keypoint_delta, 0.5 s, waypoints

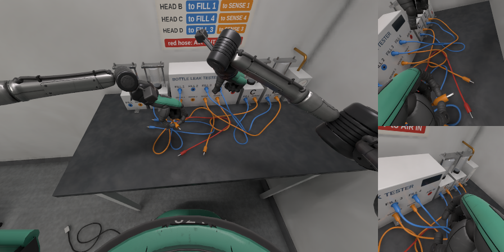R 126 301 419, -14 97 22, 83 -1 56, 14, tips 18 27 106, 17 67 108, 6 44 74, -10 40 66, -22 39 59. L -46 370 296, 11 95 -29, -80 -9 -59, 1, tips 18 -36 106, 19 -58 108, 6 -45 62, -10 -43 56, -22 -42 51. Base. Head 0 47. Camera 1351, 0 78 63, 100 0 0

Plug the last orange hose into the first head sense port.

R500500500496500498504500503t500499500i500500500m500500500r500500500l500501500 L427483524547497510523499516t502483490i504518487m500500500r500500500l500500500
